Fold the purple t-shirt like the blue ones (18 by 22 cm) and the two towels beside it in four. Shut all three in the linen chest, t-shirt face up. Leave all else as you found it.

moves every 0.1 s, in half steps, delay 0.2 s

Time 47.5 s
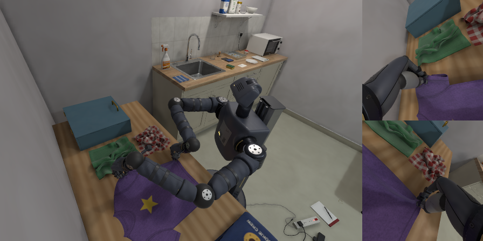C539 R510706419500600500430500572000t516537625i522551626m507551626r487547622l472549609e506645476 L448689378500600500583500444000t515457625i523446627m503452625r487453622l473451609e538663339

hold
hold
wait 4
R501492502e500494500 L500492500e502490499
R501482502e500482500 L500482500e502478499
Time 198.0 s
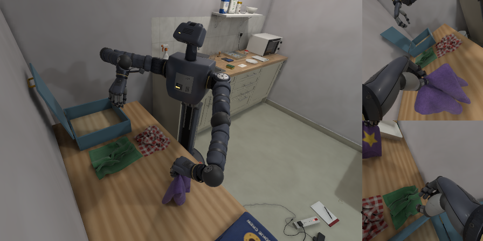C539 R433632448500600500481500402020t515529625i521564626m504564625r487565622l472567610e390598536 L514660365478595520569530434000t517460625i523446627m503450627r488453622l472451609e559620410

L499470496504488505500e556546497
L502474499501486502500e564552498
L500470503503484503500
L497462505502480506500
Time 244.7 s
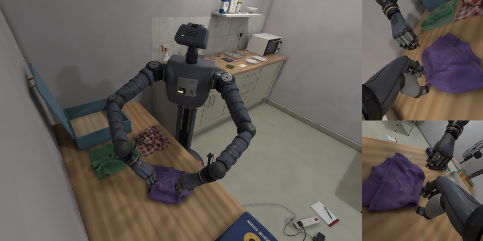C539 R477693375506600495594493467029t515524624i521569626m504569626r488569622l472572609e420633454 L525693365493600498599507492029t515475625i521431625m504431626r488431622l472428609e603641420

R489474549498512504500e452468542 L533476541497486497500
R489480552498512504500 L531480542497488497500
R489482552498512504500 L532482543499488498500
R492486549498510501500 L530486540499490498500e549482526
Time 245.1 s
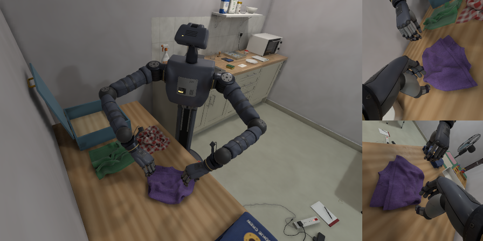C539 R474685387501600492589496456029t515524624i521569626m504569626r488569622l472572609e406625465 L533685374496600493600504505029t515475625i521431625m504431626r488431622l472428609e621637427

R494488542498510501500 L524490534499492498500
R493496532 L517492525499494498500
R494498521500504500500 L511498519499496498500
R498498510 L508500509
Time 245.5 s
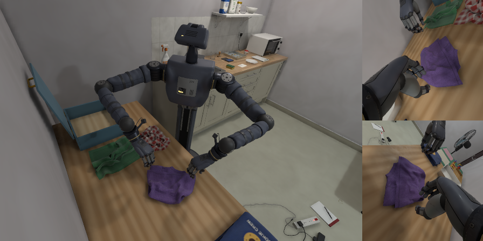C539 R472682397499600491586497449029t515524624i521569626m504569626r488569622l472572609e400623472 L539682383498600492599503513029t515475625i521431625m504431626r488431622l472428609e629634432

hold
hold
R500500500
hold
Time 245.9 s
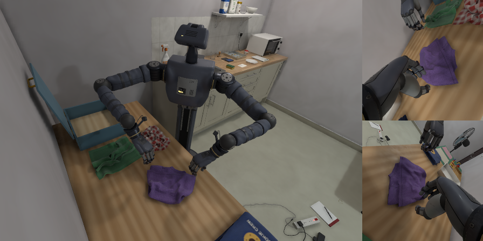C539 R471682399499600491585496447029t515524624i521569626m504569626r488569622l472572609e399622473 L540682385498600491599503514029t515475625i521431625m504431626r488431622l472428609e631634433

hold
L498498501
L499498498
hold
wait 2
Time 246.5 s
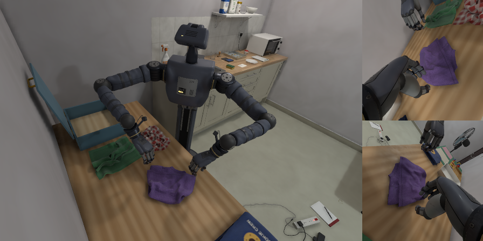C539 R471682399499600491585496448029t515524624i521569626m504569626r488569622l472572609e399622473 L540682384498600491599503514029t515475625i521431625m504431626r488431622l472428609e631634433

B500500502
B500500507
B500500516
B500500525
R504500499 L503500500 B500500532
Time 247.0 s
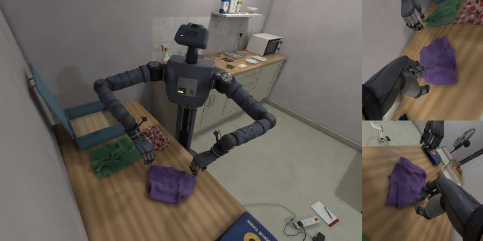C539 R474682398499600491586496449029t515524624i521569626m504569626r488569622l472572609e401622470 L543682385499600491599503516029t515475625i521431625m504431626r488431622l472428609e632634435

B500500539
L501500502 B500500546
L501500502 B500500553
L501500502500498500500 B500500559
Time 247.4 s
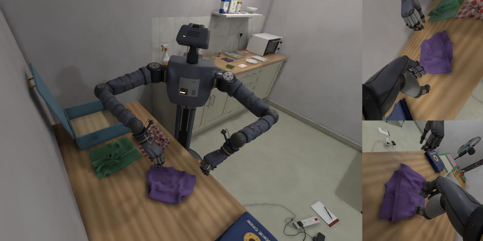C539 R487682393500600491591496458029t515524624i521569626m504569626r488569622l472572609e405622460 L556682387500600491597503526029t515475625i521431625m504431626r488431622l472428609e639634444

R503498500 B500500564
L503500500 B500500568
B500500573
L501498502 B500500576
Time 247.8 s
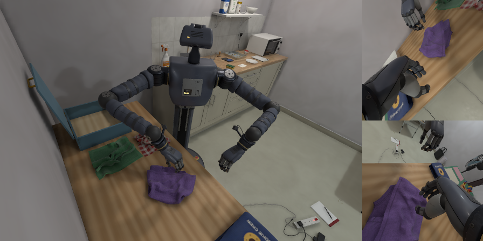C539 R516682387502600491598496479029t515524624i521569626m504569626r488569622l472572609e423622433 L585682396502600491589503546029t515475625i521431625m504431626r488431622l472428609e654634472

B500500578
R501500502 B500500580
B500500581
B500500581
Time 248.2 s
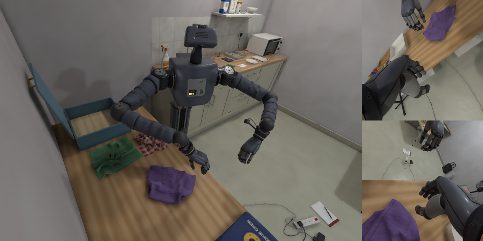C539 R548682388504600492600496503029t515524624i521569626m504569626r488569622l472572609e447622411 L613682414504600492575503566029t515475625i521431625m504431626r488431622l472428609e663634504

B500500580
B500500578
L498500501 B500500576
B500500573
